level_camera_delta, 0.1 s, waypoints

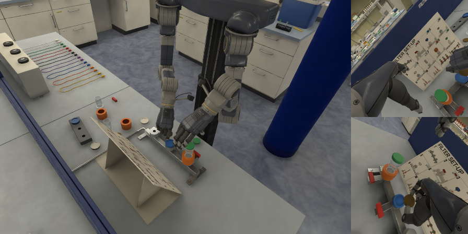R 0 760 689, 0 100 1, -11 1 -99, 18, tips 17 23 107, 17 68 108, 6 45 63, -10 43 56, -22 42 51. L 79 603 536, 0 100 0, 88 0 48, 96, tips 15 12 123, 21 -106 124, 4 -106 125, -13 -107 122, -28 -104 102. Base. Camera 895, 3 68 73, 100 -4 0

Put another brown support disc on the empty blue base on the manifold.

R510500490499499500485t500505498i501494498m500500500r500500500l500500500 L499500501500500500500
